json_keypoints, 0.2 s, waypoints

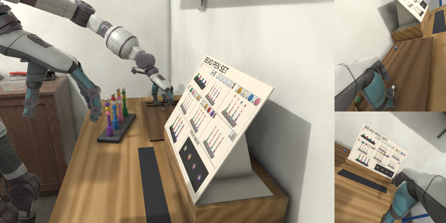R 489 -349 289, 0 0 -100, 100 0 0, 119, tips 21 -14 152, 30 130 154, 6 130 155. L 683 371 33, 2 -5 -100, -85 53 -4, 13, tips 24 -35 134, 26 -81 136, 9 -54 93. Base. Camera 720 -845 482, -1 93 -37, 100 1 -1
{"right": {"points": [489.3, -348.3, 408.6, 419.4, -348.5, 288.8, 558.4, -348.7, 288.4], "thumb": [21.3, -13.6, 151.9], "index": [29.9, 129.6, 153.6], "middle": [5.7, 130.3, 154.5]}, "left": {"points": [680.1, 377.3, 152.5, 668.7, 379.9, 32.0, 696.4, 362.7, 33.4], "thumb": [24.1, -34.6, 133.8], "index": [25.7, -81.1, 135.5], "middle": [8.7, -54.1, 92.6]}, "base": [0.0, 0.0, 0.000]}

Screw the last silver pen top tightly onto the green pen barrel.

{"right": {"points": [488.3, -348.4, 408.7, 418.9, -348.4, 288.6, 557.9, -348.4, 288.7], "thumb": [21.2, -13.5, 151.9], "index": [30.0, 129.5, 153.6]}, "left": {"points": [677.5, 373.4, 152.8, 666.5, 374.9, 32.2, 697.8, 366.4, 33.6], "thumb": [24.0, -34.0, 133.8], "index": [25.6, -81.6, 135.5], "middle": [8.8, -54.2, 92.2]}, "base": [0.0, 0.1, 0.000]}
